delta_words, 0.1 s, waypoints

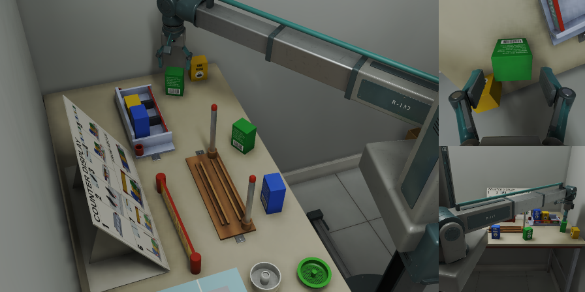R -104 1000 1343, 0 100 0, -100 0 10, 74. Base. Camera 1963, 3 71 70, 100 -4 0

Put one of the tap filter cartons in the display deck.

R left 1 down 25 away 1 B501500500
